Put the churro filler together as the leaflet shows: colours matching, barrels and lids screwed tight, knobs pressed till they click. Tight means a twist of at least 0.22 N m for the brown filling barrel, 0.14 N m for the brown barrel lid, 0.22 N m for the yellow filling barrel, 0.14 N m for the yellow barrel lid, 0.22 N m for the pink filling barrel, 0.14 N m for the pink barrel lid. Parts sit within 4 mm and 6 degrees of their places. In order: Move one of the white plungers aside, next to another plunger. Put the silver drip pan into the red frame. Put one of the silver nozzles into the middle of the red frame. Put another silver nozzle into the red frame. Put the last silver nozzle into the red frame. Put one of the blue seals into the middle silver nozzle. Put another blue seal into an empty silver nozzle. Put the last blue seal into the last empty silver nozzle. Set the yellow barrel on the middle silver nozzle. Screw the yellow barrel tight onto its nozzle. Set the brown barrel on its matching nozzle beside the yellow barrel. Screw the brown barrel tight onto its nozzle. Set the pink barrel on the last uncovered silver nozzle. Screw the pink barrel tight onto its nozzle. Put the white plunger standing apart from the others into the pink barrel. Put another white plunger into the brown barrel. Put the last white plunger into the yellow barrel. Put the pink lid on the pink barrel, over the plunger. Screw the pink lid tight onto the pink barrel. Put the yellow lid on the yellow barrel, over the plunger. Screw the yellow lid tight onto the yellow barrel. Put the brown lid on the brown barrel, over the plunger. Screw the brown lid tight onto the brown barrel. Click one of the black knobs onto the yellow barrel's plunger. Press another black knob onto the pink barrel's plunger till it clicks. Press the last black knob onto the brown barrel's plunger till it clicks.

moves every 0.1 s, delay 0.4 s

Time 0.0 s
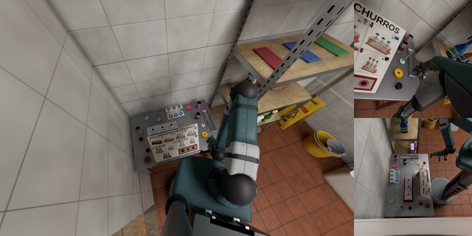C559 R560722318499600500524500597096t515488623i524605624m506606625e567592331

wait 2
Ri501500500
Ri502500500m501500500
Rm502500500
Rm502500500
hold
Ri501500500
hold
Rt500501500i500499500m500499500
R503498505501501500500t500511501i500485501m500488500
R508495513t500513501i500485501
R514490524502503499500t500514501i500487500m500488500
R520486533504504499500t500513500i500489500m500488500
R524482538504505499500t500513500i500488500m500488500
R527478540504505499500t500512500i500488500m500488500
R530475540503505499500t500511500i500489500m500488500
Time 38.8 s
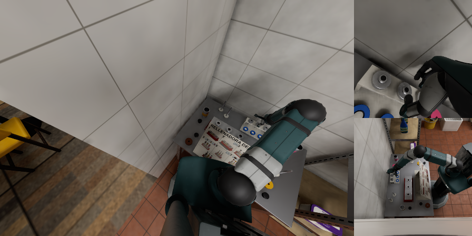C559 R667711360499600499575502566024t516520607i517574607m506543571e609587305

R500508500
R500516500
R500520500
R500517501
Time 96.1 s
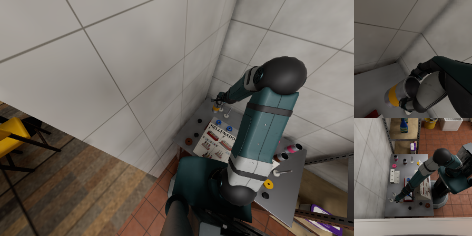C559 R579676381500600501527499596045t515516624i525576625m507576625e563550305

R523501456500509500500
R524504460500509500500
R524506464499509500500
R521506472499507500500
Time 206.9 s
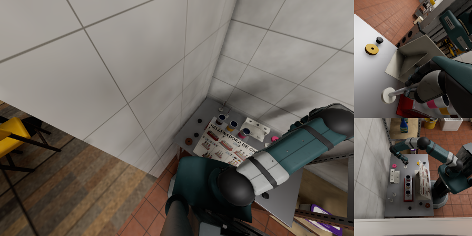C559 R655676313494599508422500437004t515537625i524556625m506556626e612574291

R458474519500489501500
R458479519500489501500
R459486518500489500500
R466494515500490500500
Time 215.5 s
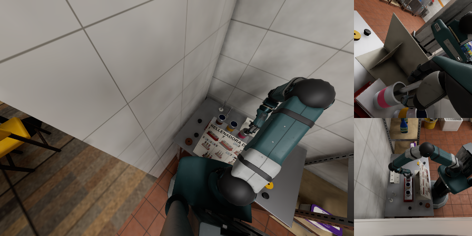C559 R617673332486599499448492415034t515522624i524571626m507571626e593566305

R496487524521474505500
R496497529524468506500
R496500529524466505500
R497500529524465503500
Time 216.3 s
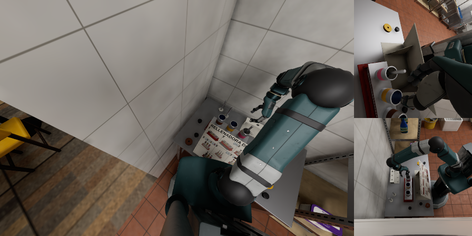C559 R615653346469591527496527404035t515522624i524571626m507572626e582551298

R496500531518462496500
R496500532517462495500
R496500532515462493500
R495500532514462492500
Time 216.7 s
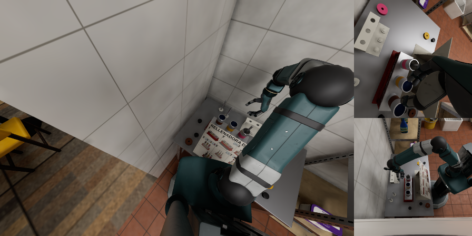C559 R612653359452582532542553426035t515522624i524571626m507572626e579550298

R495501532514462490500
R494505533513462489500
R493512532512462487500
R492522531511464486500
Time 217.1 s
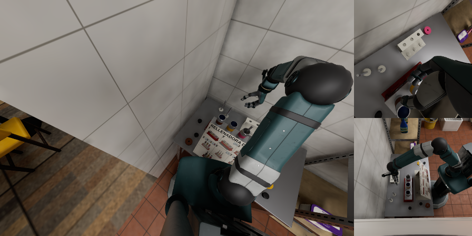C559 R610653372443580520575560473035t515522624i524571626m507572626e577551300

R492530530510466486500
R492536528509468485500
R493539525508471485500
R493539523508473485500
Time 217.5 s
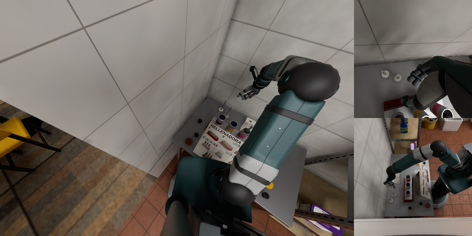C559 R608657385450587504584547528035t515522624i524571626m507572626e575554304

R492539523507474485500
R492539523507474484500
R493537522506476484500
R494531517505481486500
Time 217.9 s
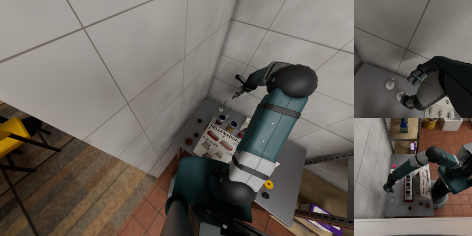C559 R606669394467594497572528564035t515522624i524571626m507572626e576560310

R495523512504486490500
R497513506503493494500
hold
hold
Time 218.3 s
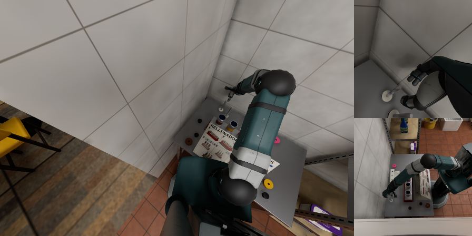C559 R604687405493600497544506590035t515522624i524571626m507572626e575572320

hold
R500507501
R501515501
R501521500
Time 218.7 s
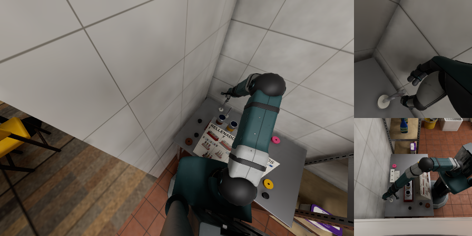C559 R603691407500600500535500594035t515522624i524571626m507572626e575575322

R500522500
R500523500
R500523500
R500521499
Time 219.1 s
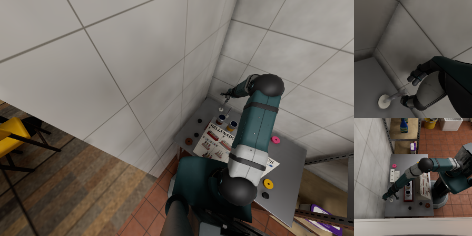C559 R604695407500600500536500593035t515522624i524571626m507572626e576579324

R500518499
R500510500
hold
hold
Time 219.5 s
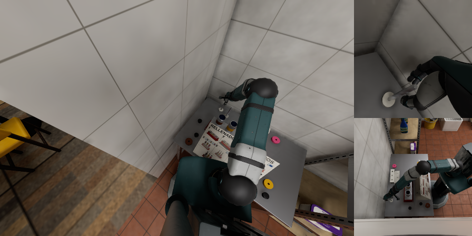C559 R604703408500600500536500593035t515522624i524571626m507572626e577584326

hold
Rt501506500i500493500m500494500
hold
Ri500492499m500494500
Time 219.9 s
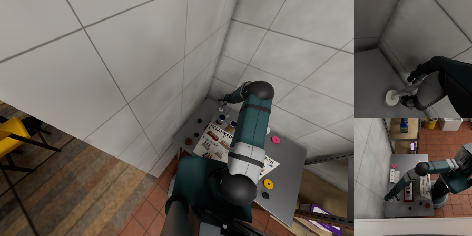C559 R603708407500600500536500593035t515522624i524571626m507572626e577587327

Rt500504500i500492499m500494499
Rt500504500m500494500
Rt500504500i500495500m500495500
Rt500504500i500495500m500495500
Rt500505500i500495500m500494500
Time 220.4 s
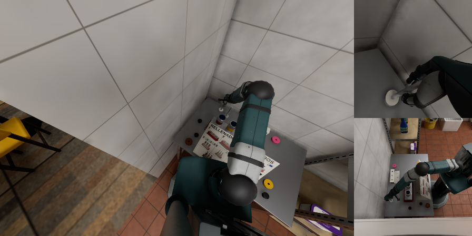C559 R603708407500600500536500593023t515527624i524564626m507566626e577587327

Rt500505500i500495500m500494500
Rt500505500i500495500m500494500
Rt500502499i500499499m500499499
Rt500506498i499498499m499498498
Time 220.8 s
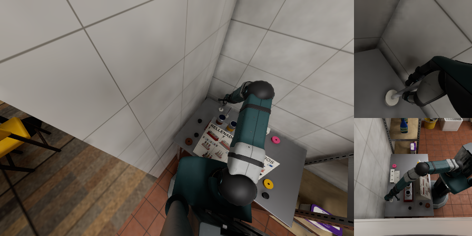C559 R603708407500600500536500593012t516532624i524557625m507559626e577587327

Rt500510496i499497498m499496497
hold
R500495500i499495498m500495498
R500485500
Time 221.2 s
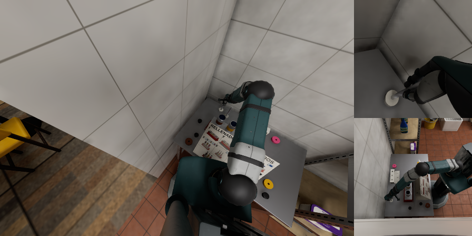C559 R603708407500600500536500593005t516534625i524553626m507555626e577587327

R499473497
R496463492
R494455487
R492451483
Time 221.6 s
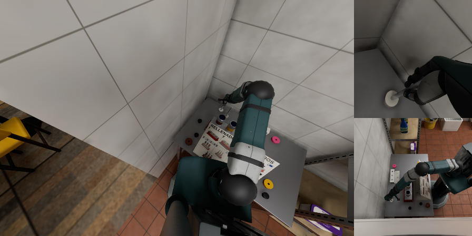C559 R603707407500600500536500593003t515536624i524553625m506555625e577585326

R490451479
R489453475499499500500
R487456471
R485459468
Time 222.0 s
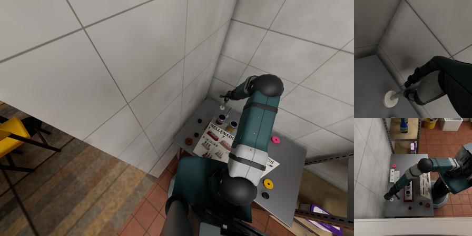C559 R602691404500600501536499593003t515536624i524553625m507555625e574570319

R483462465
R482466462
R481470459499499500500
R481473457
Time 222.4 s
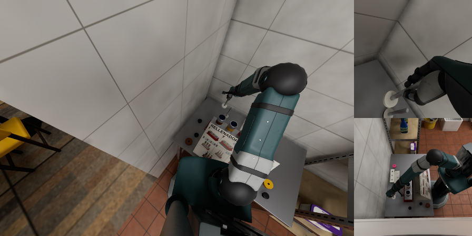C559 R597672393500600501535499594003t515536624i524553625m507555625e569553306

R480478458499499500500
R480485459
R483494464499499500500
R487503473
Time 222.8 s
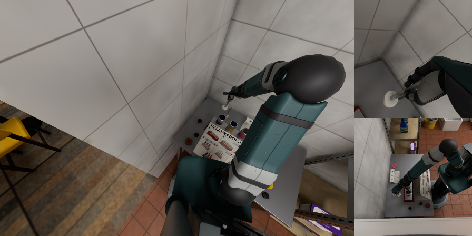C559 R590659377500600501534499594003t515536624i524553625m507555625e562540290

R492506484
hold
R499500499499500500500
hold
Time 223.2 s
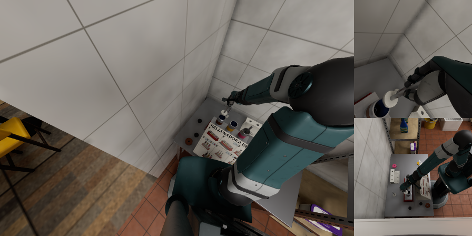C559 R582653361500600501533499595003t515536624i524553625m507555625e557534278

hold
R500500500
hold
R500501500
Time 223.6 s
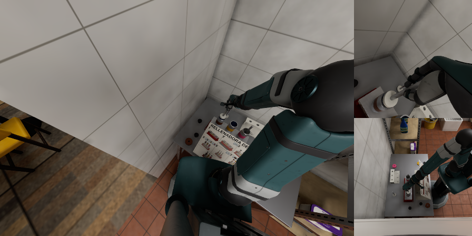C559 R581655358500600500532500595003t515536624i524553625m507555625e557534277

R500503501500499499500
R501505503500498499500
R501506503499498499500
R501505502499498499500
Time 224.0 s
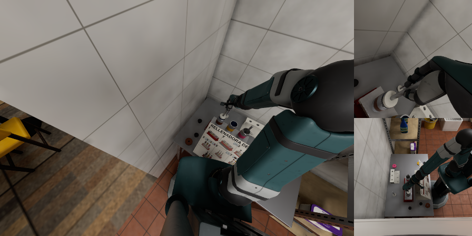C559 R581655358500600500532500595003t515536624i524553625m507555625e557534277

R500504501
R500503501
R500503501
R501502501
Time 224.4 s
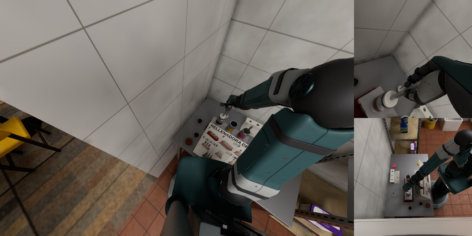C559 R581657359501600499530500595003t515536624i524553625m507555625e558535279

R501501501501500500500
R500500500502500499500
R499501496504500499500
R498502494505500499500t501508498m499494497
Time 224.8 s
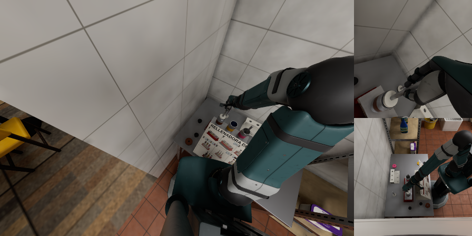C559 R581658360502600499529500596003t515536624i524553625m507555625e558535281

R498504494505500499500
R498504496504500499500
hold
R500500499
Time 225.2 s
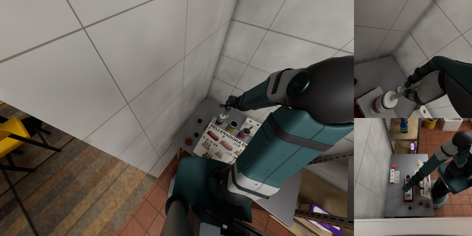C559 R581659359503600502529498596003t515536624i524553625m507555625e558535281

hold
hold
R500507500
R500515500
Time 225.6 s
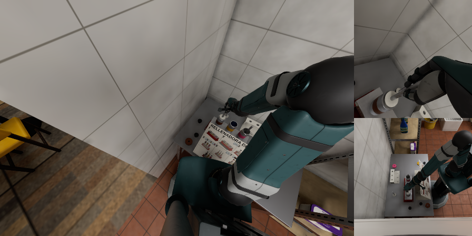C559 R581660358504600507530492595003t516536624i524553625m506555625e558535281

R500523500
R501526500
R500525500
R500522500
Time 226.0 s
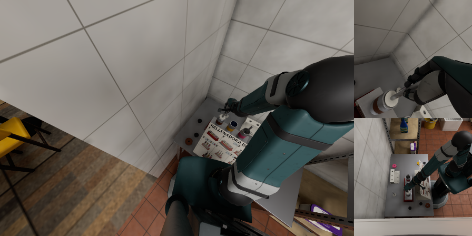C559 R581662358504600507530492595003t516536624i524553625m506555625e559536282

R500517500
R500512500
R500506500
hold
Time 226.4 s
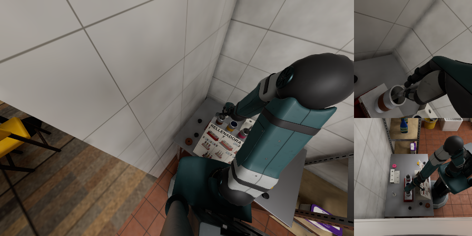C559 R581673358504600507530492595003t516536624i524553625m506555625e562542293

hold
Rt500504499i499498499m500497499
Rt499500500i500499500m500499500
Rt500498500i500502500m500502500
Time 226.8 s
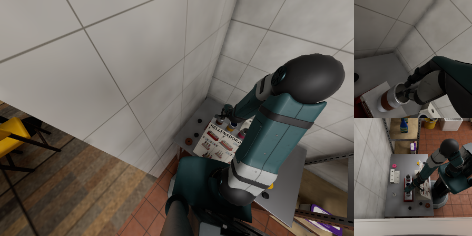C559 R581676358504600507530492595003t516536624i524553625m506554625e563544296

Rt500496500i500504500m500504500
Rt500490500i502514500m500512500
Rt500487500i500518500m500517500
Rt500492500i499513500m500512500
Ri499505500m500505500
hold
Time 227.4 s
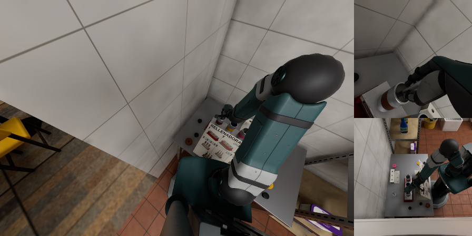C559 R581676358504600507530492595013t516531624i524558625m506560625e563544296

hold
hold
Rm501499500
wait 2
R500490500t500499500i500501500m500501500
